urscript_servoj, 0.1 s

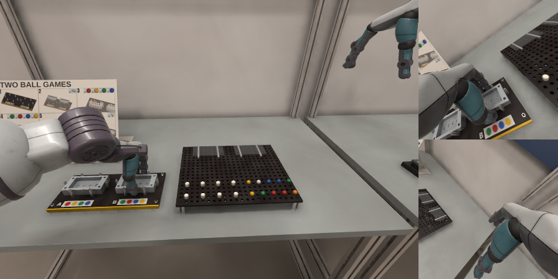R joints 41 90 32 94 90 -89 4, 602 -676 1138, 0 0 -100, 100 0 0, 119, tips 21 -14 152, 30 130 154, 6 130 155. L joints 124 37 -89 112 56 -69 61, 752 -12 838, 1 -1 -100, -93 36 -1, 57, tips 21 -19 153, 30 -96 155, 5 -96 155. Torso joints 273. Base. Head -23 31. Camera 262 -35 1245, 79 -34 -52, -39 -92 0
servoj([0.7110, 1.5629, 0.5596, 1.6405, 1.5630, -1.5591, 0.0658]) # right
rq_move(0) # right
set_thumb([0.021, -0.014, 0.152]) # right
set_index([0.030, 0.130, 0.154]) # right
set_middle([0.006, 0.130, 0.155]) # right
servoj([2.1578, 0.6414, -1.5567, 1.9582, 0.9712, -1.2080, 1.0595]) # left
rq_move(133) # left
set_thumb([0.021, -0.019, 0.153]) # left
set_index([0.030, -0.096, 0.155]) # left
set_middle([0.005, -0.096, 0.155]) # left
set_torso([0.273])
set_base([0.000, 0.000, 0.0000])
set_head([-0.4047, 0.5438])

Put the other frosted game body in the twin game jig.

rq_move(113) # left
set_thumb([0.021, -0.014, 0.153]) # left
set_index([0.030, -0.101, 0.155]) # left
set_middle([0.005, -0.101, 0.155]) # left
